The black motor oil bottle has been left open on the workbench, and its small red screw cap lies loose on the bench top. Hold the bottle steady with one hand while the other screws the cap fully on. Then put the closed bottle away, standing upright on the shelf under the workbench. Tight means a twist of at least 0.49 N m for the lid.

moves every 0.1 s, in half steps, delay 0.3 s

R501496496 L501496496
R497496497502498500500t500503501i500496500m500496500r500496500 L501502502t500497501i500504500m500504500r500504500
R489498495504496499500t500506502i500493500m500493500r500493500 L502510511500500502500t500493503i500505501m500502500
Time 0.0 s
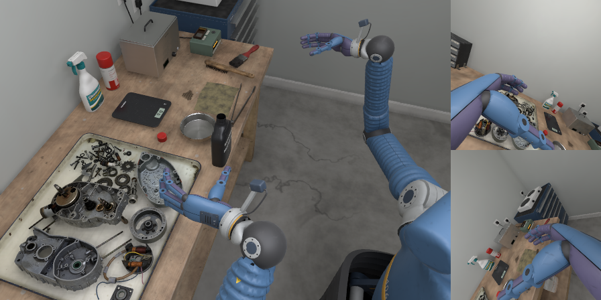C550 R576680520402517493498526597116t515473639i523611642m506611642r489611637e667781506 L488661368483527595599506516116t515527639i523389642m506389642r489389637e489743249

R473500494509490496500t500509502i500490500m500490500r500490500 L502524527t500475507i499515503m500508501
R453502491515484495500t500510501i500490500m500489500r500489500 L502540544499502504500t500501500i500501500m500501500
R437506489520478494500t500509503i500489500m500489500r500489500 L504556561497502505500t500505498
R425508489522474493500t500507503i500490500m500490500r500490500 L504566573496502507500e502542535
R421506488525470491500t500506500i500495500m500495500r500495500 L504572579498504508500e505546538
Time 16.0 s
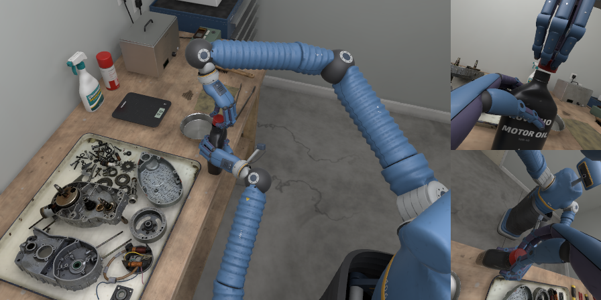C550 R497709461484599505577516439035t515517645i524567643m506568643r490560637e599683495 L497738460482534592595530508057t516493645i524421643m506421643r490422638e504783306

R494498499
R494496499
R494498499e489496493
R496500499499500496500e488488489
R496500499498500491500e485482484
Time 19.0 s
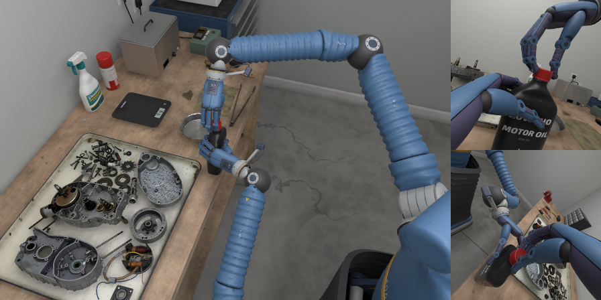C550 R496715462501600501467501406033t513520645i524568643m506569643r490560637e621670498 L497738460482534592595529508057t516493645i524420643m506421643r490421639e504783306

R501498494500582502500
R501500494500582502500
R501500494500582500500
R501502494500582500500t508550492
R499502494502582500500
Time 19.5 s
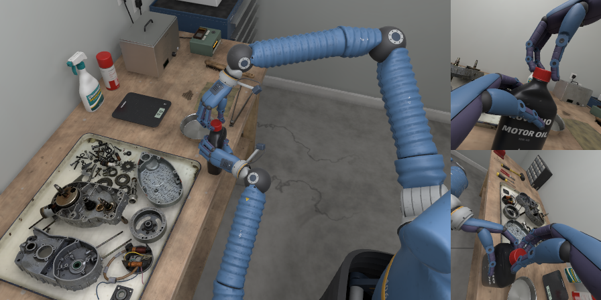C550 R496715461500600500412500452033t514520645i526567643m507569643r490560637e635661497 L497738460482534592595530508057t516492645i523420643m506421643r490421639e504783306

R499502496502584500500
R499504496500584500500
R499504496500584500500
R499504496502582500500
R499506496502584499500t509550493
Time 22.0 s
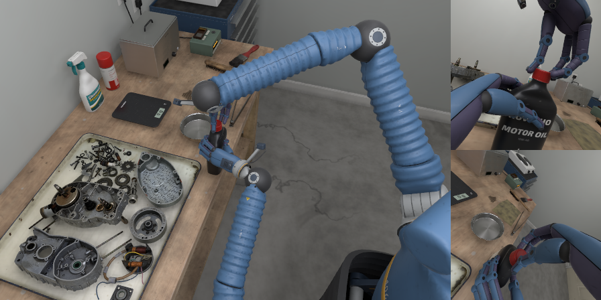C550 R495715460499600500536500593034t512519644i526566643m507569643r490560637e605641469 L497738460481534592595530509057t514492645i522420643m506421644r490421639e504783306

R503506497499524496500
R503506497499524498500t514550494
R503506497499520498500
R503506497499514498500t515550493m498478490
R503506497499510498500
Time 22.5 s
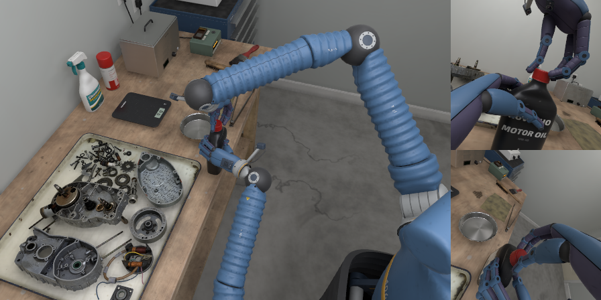C550 R495715460499600501554500584033t511519644i527566643m507569643r490560637e600646471 L497738460481534592595529509057t514492645i522420643m506421644r490421639e504783307

R503506497499510498500 Lt503450497i498533490
R503506497499510498500
R503506495499510498500 L499498498500496500500
R503506495499510496500t514550492
R503506495499510496500
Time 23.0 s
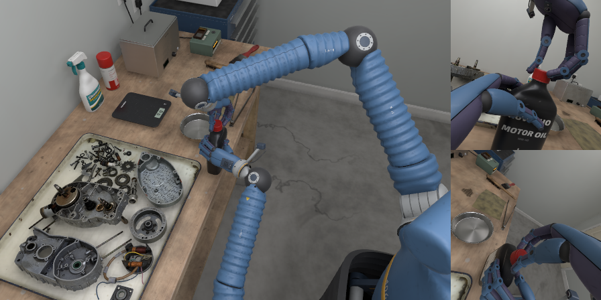C550 R494715460499600501562500578033t514519645i527565643m507570643r490560637e599646470 L497738460482534592595529508057t514492645i523420643m506421644r490420639e504783306

R503506495499512498500 Lt504450496
R503506495499512498500
R500496498500500500500 L501494496500500500500
R501496496500496500500
Rt514550492i492469486m499477490
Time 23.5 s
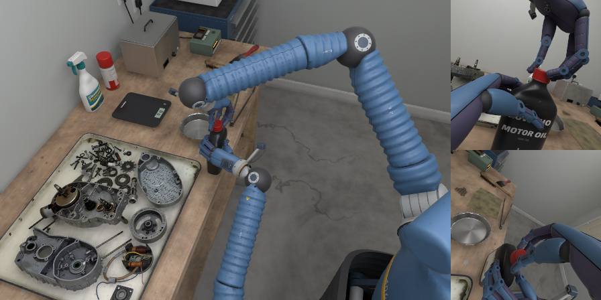C550 R494715460499600501567500574033t514519645i527565643m507570643r490560637e598646470 L497738460482534592595529508057t514492645i523420643m506421644r490420639e504783306

L503494497
Rt506548492i495471487r500492497
R501496496500500500500t492537486i499472488m500480495r500493497
Rt492526488i498474490m500482498r500494498
Rt492526488i497474490r500497500 Lt504452497i497536490r500510497
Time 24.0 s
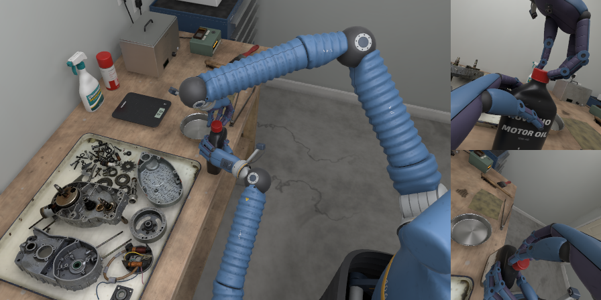C550 R494715461498600502567500574000t530547643i519554639m506559639r490561637e598646470 L497737459482534592595529508057t514491645i523419643m506420644r490420639e504783305

Rt492529486i496475489m498483495
R498498489t492532485i495474488m497483494r500498500
Rt492533484m499482493r500497500
Rt494534485i495476487 Lt502452496i497537490r501510498
Rt492521493i497485491m497492496r500504501
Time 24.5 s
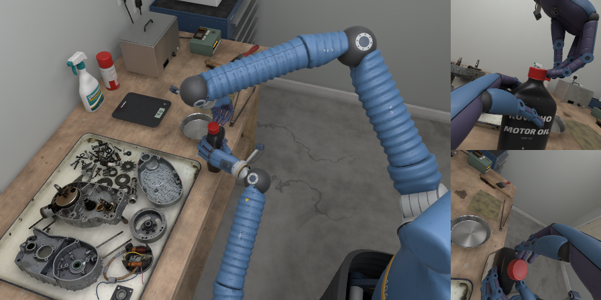C550 R495715462498600502567500574000t531558641i520543638m506547640r490552635e599646470 L496737459481533593595528509056t516489645i523417643m506419644r489419639e504783305

Rt490485505i502513499m500513500r500518503
Rt488450506i502529500m501527502r500525502
Rt487445504i501532502m500533502
Rt488446503i500530503m500526500r500515500
Rt488467496i499517501m500512499
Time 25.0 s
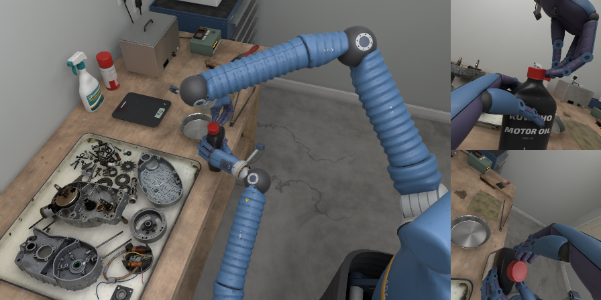C550 R494715462498600502567500574000t533556642i522543639m506547641r490556636e599646470 L496737459482533593595528509056t517489646i522417643m505419644r489420639e504783306

R502498490t490486494 Lt500452496r501510498
R504498491499496498500t495497498i501504501r500502500
R504496491499492498500t499503500
R501496494500488498500t501505501
R501496496500482500500
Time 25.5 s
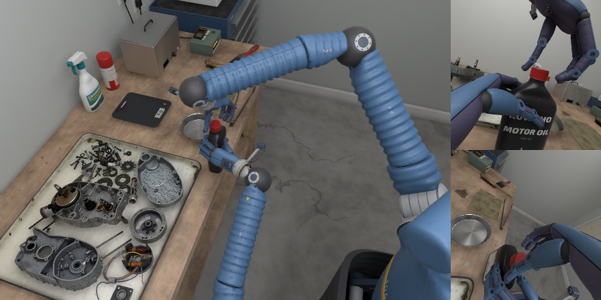C550 R494715461498600502567500574067t517498644i521580641m506581642r490580638e598646470 L497738460482534592595529508056t516490645i522418643m506419644r489420639e504783307

R503496497500476500500t499502499i501499501
R505496497500468500500t499501500
R505496495500464500500e517504514
R505496495500462500500
R505496495500462500500
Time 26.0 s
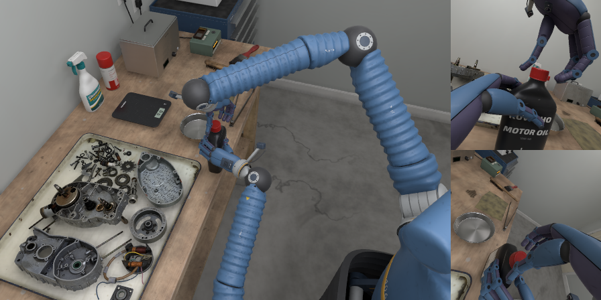C550 R495715460499600501556500583064t515501643i523581641m506581642r490581638e600647471 L497738460482534592595529508056t516490645i522418643m506419644r489420639e504783306

R505498497500464500500
R505496497500466502500
R505496495500472502500
R503496495500480500500
Re497518514
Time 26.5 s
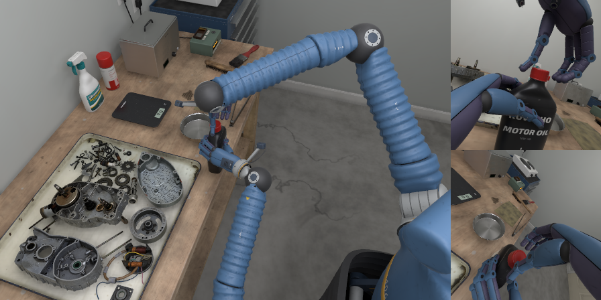C550 R495716460499600500523500597063t515502643i523580642m506581642r490581638e608648477 L497738460482534592595529508056t515490645i522418643m506419644r489420639e504783306

hold
Lt500451496i498536490
hold
hold
R502496499500494500500
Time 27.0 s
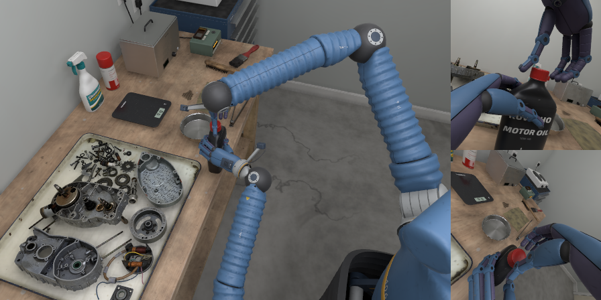C550 R496716459499600500511500599063t515502643i523580642m506581642r490581638e609650480 L497738460482534592595529508056t515490645i522418643m506419644r489420639e504783306

R502498500500488500500 L500498498500500502500
R504498501500478500500 L501498502498500501500
R503498503500468500500e514530530 L503498503496500501500
R503498505500464498500e513544540 L505500503493500503500
R501500504500466498500 L503500503
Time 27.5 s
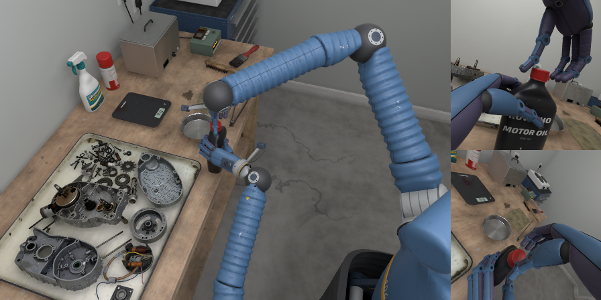C550 R496716460499600500507500600063t515502643i523580642m506581642r490581638e610650481 L497738460482534592595529508056t514490645i522418643m506419644r489420639e504783307

R501500502500474500500 L501500502496500501500
R502496499502482500500 L502500499
hold
hold
hold
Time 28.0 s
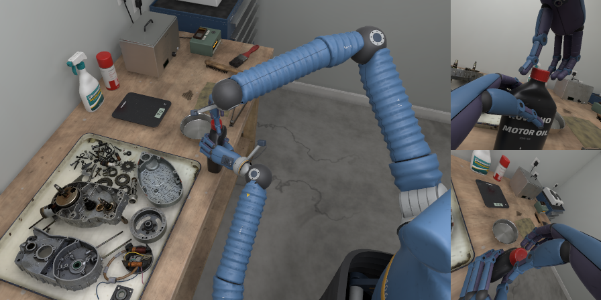C550 R496716461500600500479500598063t515502643i523580642m506581642r490581638e615657488 L497738462481538591595531507056t514490645i523418643m506419644r489420639e504780308

hold
R501496496t500502500i500496500m500497500r500496500
Rt500504500i500495500m500495500r500495500 L503500497
R499496494i500495500r500495500
Rt500505500i500495500m500495500r500495500 Lt502451496
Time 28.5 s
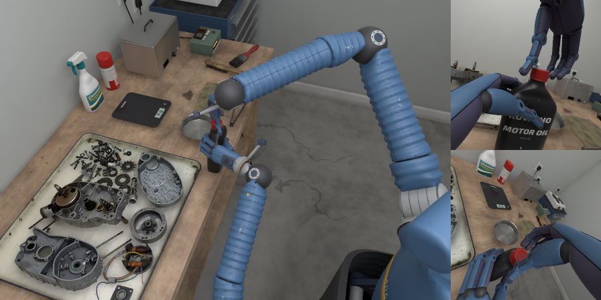C550 R496716461500600501476499597063t515502643i523580642m506581642r490581638e616657489 L497738462481538590595531507056t514490645i523418643m506419644r489419639e504780308

R501496494t500505501i500495500m500496501r500495500
Rt500505500i500495500m500496500r500495500
Rt500505500i500499500m500495500r500495500
Rt500505500m500495500r500495500
Rt500505500m501500500r500495500
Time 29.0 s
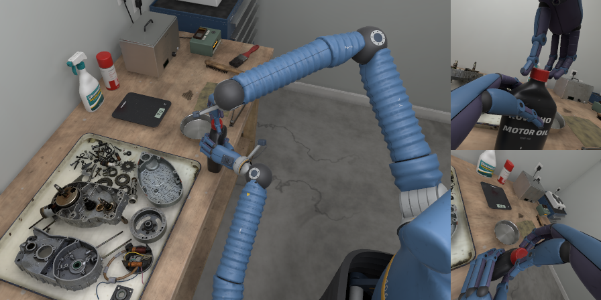C550 R496716461500600501476499597049t515509644i523573642m506574642r490573638e615657488 L497738462481538590595531507056t514490645i523418643m506419644r489419639e504780308

Rt500509501i499494499m500497499
Rt501529500i498482495m500491496
Rt503549495i497472490m499484494
Rt503551493i497471489m500483494
Rt503541495i497473491
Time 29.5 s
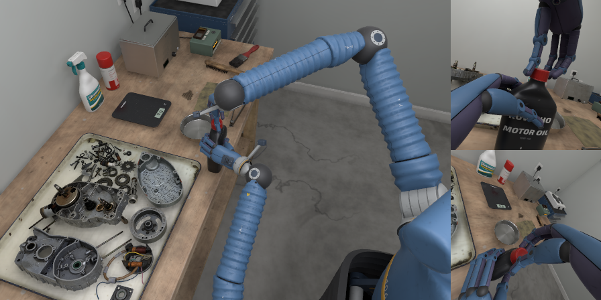C550 R496716461500600501476499597041t515516644i523572642m506573643r490566638e615657488 L497738462481538590595531507056t514490645i523418643m506419644r489420639e504780308

Rm500482494r500498500
Rt504546492i496470489m500481493
Rt505552490i496468487m500479492
hold
Rt505552491 Lt503451496m499520495r501510498
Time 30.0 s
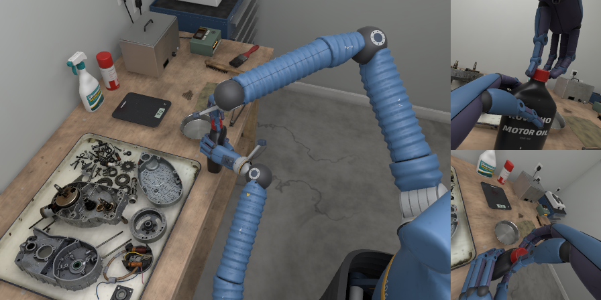C550 R496716460500600501476499597035t514521645i524571642m506572642r490565638e615657488 L497738462481538590595531507056t514490645i523418643m506419644r489420639e504780308

Ri495467487
hold
R500498500498502500500
R500498500500510500500
R500498498500514500500 L502500499
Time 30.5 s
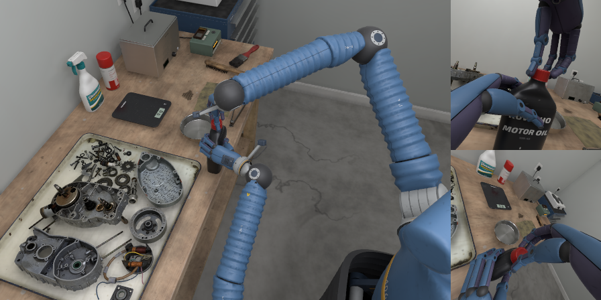C550 R496716460500600501476499597035t514522645i524571642m506572643r490564638e615657488 L497738462481539590595531507056t514490645i523418643m505419644r490419639e504780308

R500498498500516500500 L502500499
R500498498500518500500
R502498499500518500500t508551491 L504498499
R502498499500518500500
R500498498500518500500t511550491m499477491 L502498500500498500500
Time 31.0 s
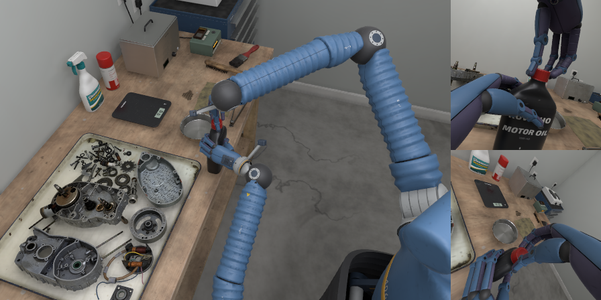C550 R496716460500600500484500599035t512522645i524571643m506573643r490564638e613657487 L497738462481539590595531507056t514490645i523418643m505419644r490419639e503780308

R500498498500516500500
R500500498500514500500t514550491m499476491
R502498499500512500500e486496491
R502498499498510500500t516551491 L502500499
R502498499498508500500
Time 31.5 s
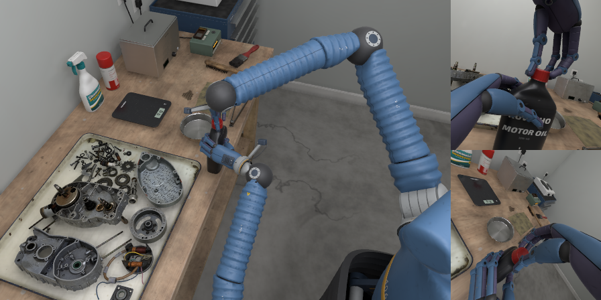C550 R496716460499600501499499600034t509523645i525571643m506574643r490564638e610656485 L498738462481539590595531506056t514490645i523419643m505419644r490419639e503780309

R502498499500508498500
Rt514549489 Lt506451497
R500498498498506500500
R500496498500500500500t515550489 L501494496500500500500
hold
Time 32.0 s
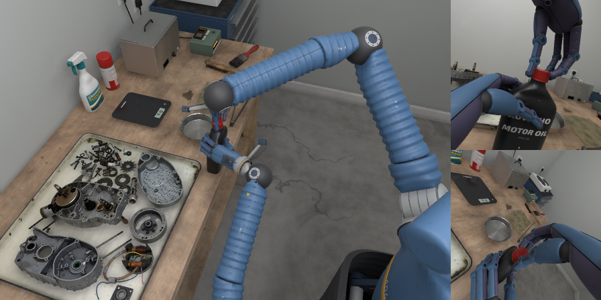C550 R496716460499600501505499600032t512525646i525570643m507574643r490564638e609654484 L498738462481539590595531506056t513490645i523419643m505419644r490419639e503780308

hold
R503496497
hold
Rt504539492i496476491m499481493r500495498
Rt495510499i499494498m500494498r500498499 Li498532490m500516495r500509498
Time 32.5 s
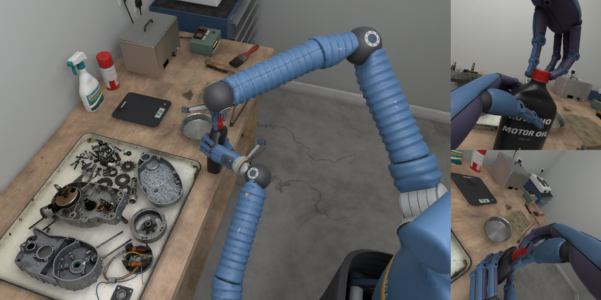C550 R495716461500600501504499600031t516526647i525570642m506574643r489564638e609654484 L497738462483540590595531504056t514491646i523420643m505421644r490420639e503779308

Rt492476503i503511503m501510503r500501500
Ri503512503m501511503r500504501
Rt493476503m501509503r500504501 Lt507448496i497530492
Rt494479502i501504501m500504501
Rt493474501i500504500m500504500r500505500
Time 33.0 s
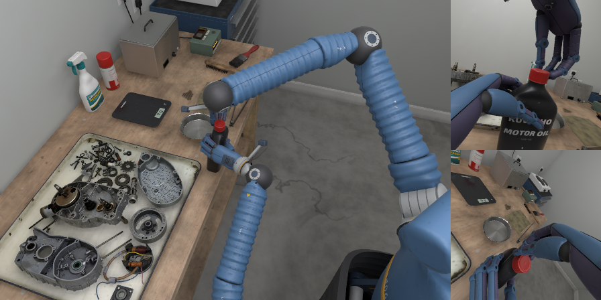C550 R495716461500600501505499600000t527549644i522560640m505566641r489562637e609654484 L498737461481539590595532506055t513493646i523422642m505423643r490422638e503780308

Rt490463499i500506500m500506499r500509500
Rt487454496i499506500r500510500
Rt485456492m500502499 L497498503
Rt486468490
Rt498499499m500498500
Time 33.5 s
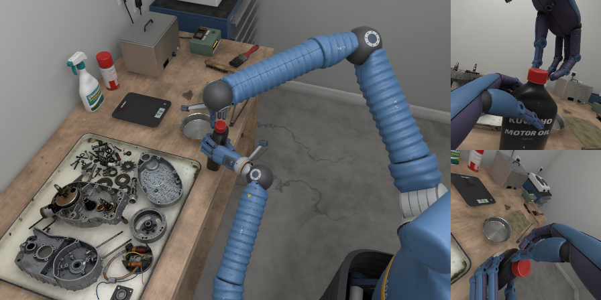C550 R495715461499600501506499600026t525533647i524572642m506577643r489570638e609654483 L498737461481538591594533506055t513493646i523423642m505423643r490422638e503780308

Rt503510502m500497500
Rt505513503m500497500
hold
hold
Lt505448495i497532490r500508499
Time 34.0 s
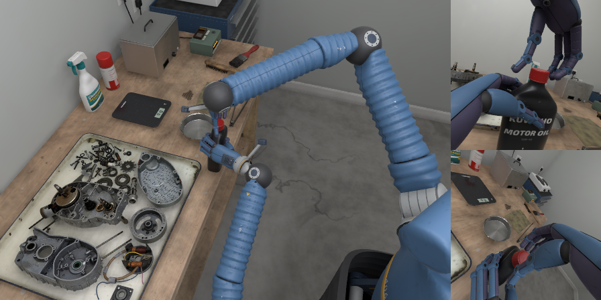C550 R496716460500600501505499600063t512498642i523576642m506578642r489576638e609654483 L498737462481539590595532506055t515492646i523422643m505423643r489422638e503779308

hold
hold
hold
hold
R501482496500498500500t500496499i500504500m500504500r500504500
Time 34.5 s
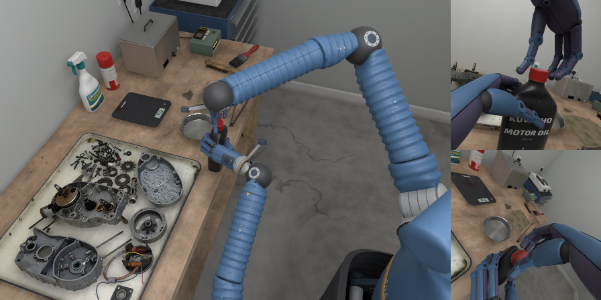C550 R496716460500600501505499600055t515506644i523576642m506576642r489576638e609654483 L498738462482540590595531506055t515492646i522421643m505422643r489422639e503779308

R503466497500494500500t500493499i500507500m500507500r500508500
R506438499500488500500t500493499i500507500m500507500
R512418501500482500500e523486499 L503492497t504449496
R527414506500474500500e543488510 L505484495500500500500
R544430514498466500500e560502526 L512472493498500500500
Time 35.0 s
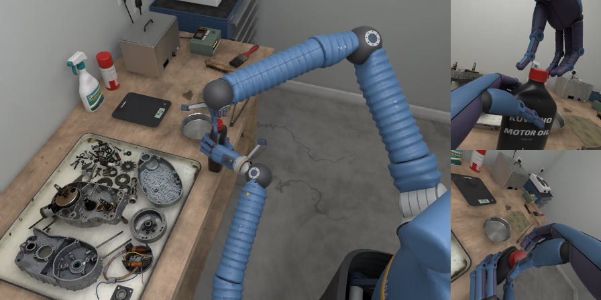C550 R496713460500600501503499600061t515503643i523580642m506580642r489580638e610654483 L498738462482540590595531506056t516492646i522420643m505422644r489422639e503779308

R557452521498464500500e573520540 L528458484496498499500
R564472523500464502500e575536548 L547454474494496499500
R567482522500464500500e568562561 L570466457496492499500
R569482522500464500500e566570560 L587480444498488500500e507506514
R568486524500464500500 L595496438500486500500e513518515
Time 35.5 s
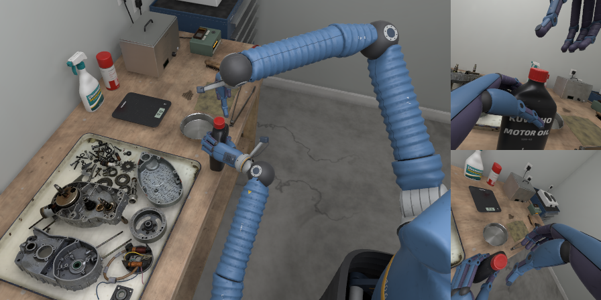C550 R505695465500600500476500597070t514499643i523584642m506584642r489584638e628654490 L501733460481541589595531506055t515491646i522421643m505422644r489422639e502776310

R566484524500464500500e567570548 L591504437500486500500t503450496e515520516
R567480522500462500500e561578547 L585520435500486500500e516524510
R569486522500464500500 L573544435500484500500e516536502
R568484524500464500500 L551566440500484500500e517546488
R567482522500464500500e559572530 L531582446500486500500e516554475
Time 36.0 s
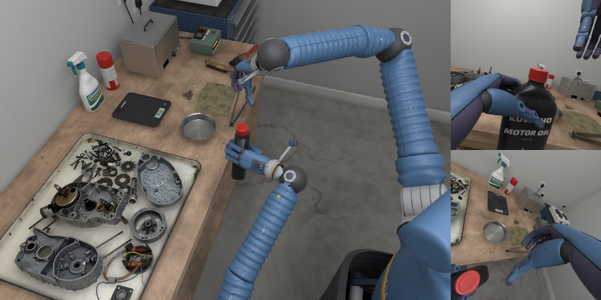C550 R521692471499600500448500585070t514499643i523584642m506584642r489584638e643668502 L521731447473543586594530515055t515491646i522421643m505422644r489422639e504778313

R567482522500464500500e551578528 L515592452498486500500e515556462
R566486524500464498500e552576524 L504600458498486500500e516558457
R568482524500464498500e549570520 L498596463500486500500e517554455
R568484524498464500500e548568515 L497598460500488500500e518554451
R568484524498464500500 L499598461500488500500e519552453
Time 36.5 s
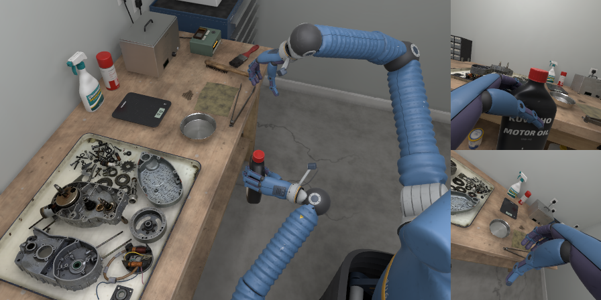C550 R538689478499600500423499564070t514499643i523584642m506584642r489584638e659686510 L532749433462543582592530527055t514491646i522421643m504422644r489422639e508790308

R567482522500464500500 L497598460500488500500e521550454
R561482518500466500500 L498596463500488500500
R556486517500470500500 L496596462500488500500e557588450
R546488515500476498500 L498596463498488500500e586612446
R536490512500482498500e514530503 L499598461498486500500e584600446
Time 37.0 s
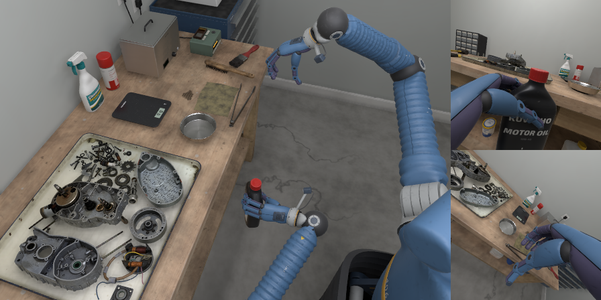C550 R556686485499600500406499535070t514499643i523584642m506584642r489584638e672702514 L531776423453543577588530537055t514491646i522421643m504421644r489421639e513803295

R523490505500488500500 L499594461500486502500e584586446
R514496503498494500500 L496594462501488502500e569568448
R508494500 L498590465500488500500e549546456
L499576469500490500500e550540462
L500560475500492500500e563546467
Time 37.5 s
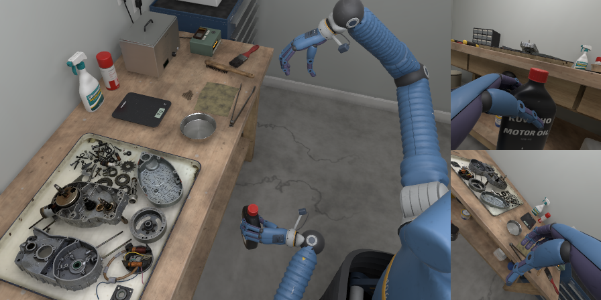C550 R566684489499600500401499515070t514499643i523584642m506584642r489584638e678709514 L529803414444543571583530547055t514491646i522421643m504421644r489421639e531827281

L501548480500494500500e570548473
L499530485500494500500e555536484
L500516490e539524491
L501502494
hold
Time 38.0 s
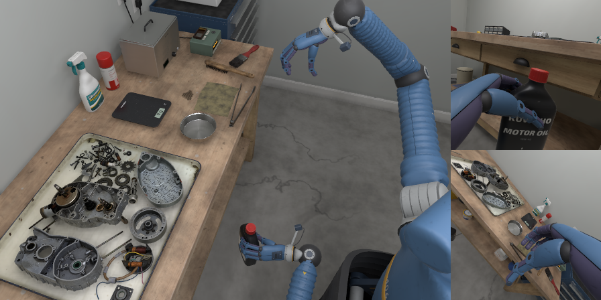C550 R567683490500600499401500514070t514499643i523584642m506584642r489584638e679710514 L528823406439543566579530553055t514491646i522421643m504421644r489421639e547839270

hold
hold
L496504501
L487516505
L475534511500498502500
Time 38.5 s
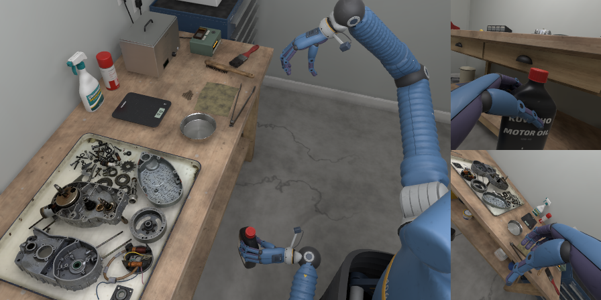C550 R567683490500600499401500514070t514499643i523584642m506584642r489584638e678710514 L528826405438543565578530555055t514491646i522421643m504421644r489421639e552842268

R501496496 L463550518e500500508
L453568524500498500500e497498512
L446578529500498500500e498498518
L442584530500496500500e501500523
L442582530e500500529
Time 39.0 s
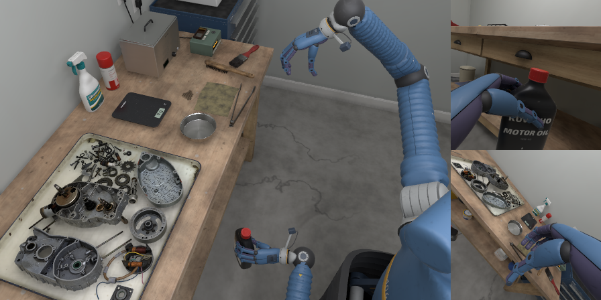C550 R567683490500600499401500514070t514499643i523584642m506584642r489584638e678710514 L523834408437543564577531555055t514491646i522421643m504421644r489421639e553843269

L442582528500496500500e501500533
L442582528e502498537
L439580531500498500500e500496545
L435576532500498500500e498494551
L432570536500498500500e496492561
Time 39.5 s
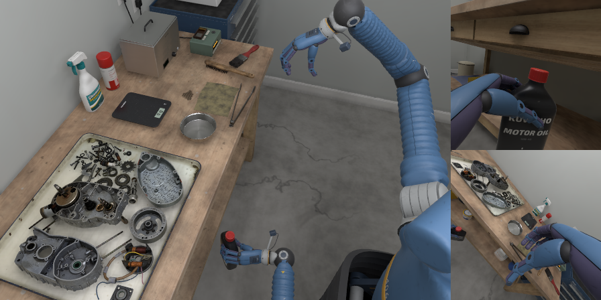C550 R567684490500600499401500514070t514499643i523584642m506584642r489584638e678710514 L507857416435543563576530558055t514491646i522421643m504421644r489421639e553842274

L427564539500498500500e493486566
L420550543500498500500e489480575
L411538545e485474581
L409524547e483468584
L409514547e469454587
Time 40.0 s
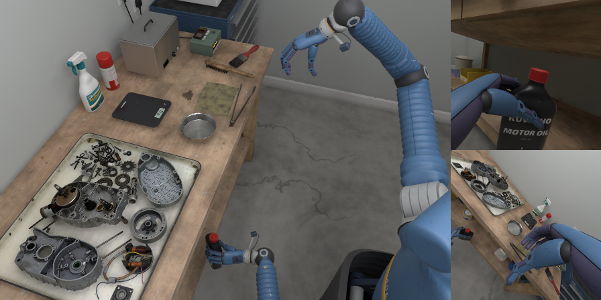C550 R567683490500600499401500514070t514499643i523584642m506584642r489584638e678710514 L490878425434543562575530559055t514491646i522421643m504421644r489421639e552841287

L418508543e464446586
L430506535e475454580
L453516524e497470567
L475524513e510484556
L491520504e513492540
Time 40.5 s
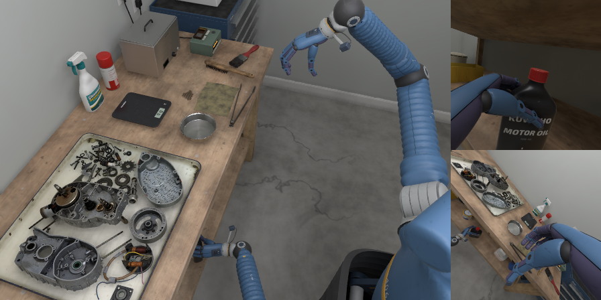C550 R567683490500600499401500514070t514499643i523584642m506584642r489584638e679709514 L466887437433543561574530560055t514491646i522421643m504421644r489421639e545831307

L498510500e510496527
L500502498e506498518
hold
hold
hold
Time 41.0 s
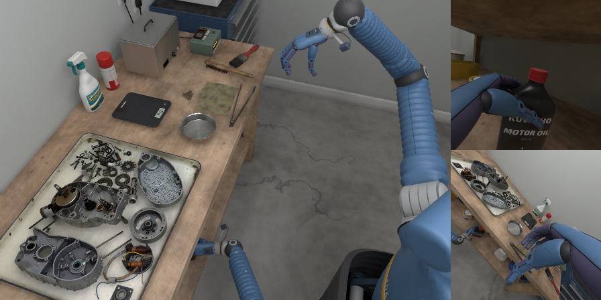C550 R567683490500600499401500514070t514499643i523584642m506584642r489584638e678710514 L459894441433543561574530560055t514491646i522421643m504421644r489421639e546827318

hold
hold
hold
L502496499
L502502499
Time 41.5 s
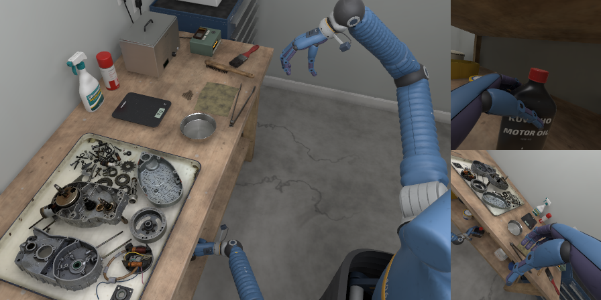C550 R567683490500600499401500514070t514499643i523584642m506584642r489584638e678710514 L459894441434543561574530560055t514491646i522421643m504421644r489421639e546827318

L502504499e518504519
L502504499e525508518
L502504499e527510518
L501492496e502498511
hold
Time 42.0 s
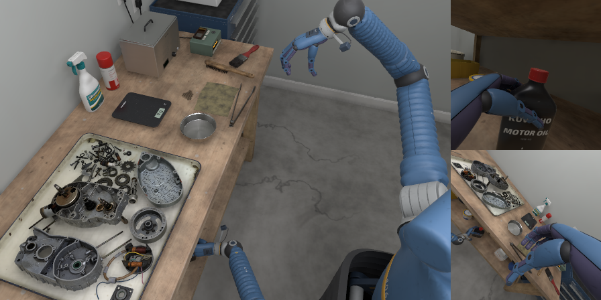C550 R567683490500600499401500514070t514499643i523584642m506584642r489584638e678710514 L459896441434543561574530560055t514491646i522421643m504421644r489421639e547827319

hold
hold
hold
hold
L500494498t504457498i498528492m501515496r501508499
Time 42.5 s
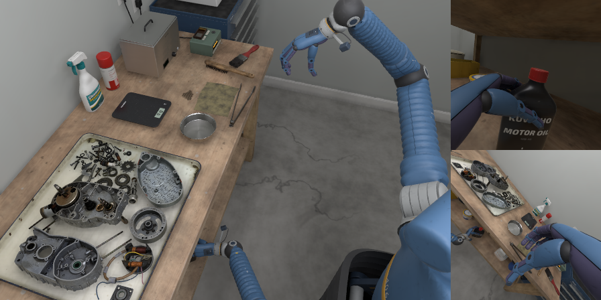C550 R567684490500600499401500514070t514499643i523584642m506584642r489584638e678709514 L459896441434543561574530560055t514491646i522421643m505421644r489421639e548828320

L500498498t501482501i499512498m500506499r500503500
L504496493t500500501i500499500m500500501r500499500
L508494483t499501502m500499500
L512492468t499500500e484506463
L519490455t499501498i500500499m500499499r500499500e478512444
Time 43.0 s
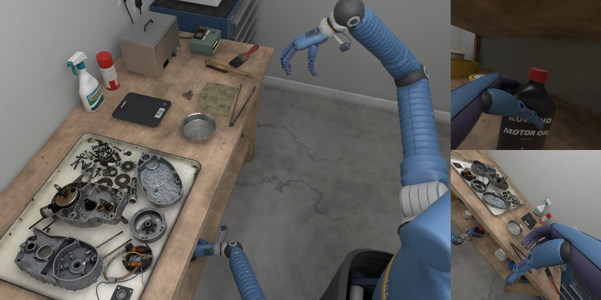C550 R567683490500600499401500514070t514499643i523584642m506584642r489584638e679709514 L459896441434543561574530560056t514492646i522420643m505421644r489421639e548827320

L525488438t500503497i500499499m500498499r500497500e488524421
L532486425t500505498i500497500m500496499r500495500e501534406
L537480418t500503499e503532400
L543474422t501508499i500495500m501496500r500495499e500524402
L555470431t501510498i500494499m501495499r501494499e504520411
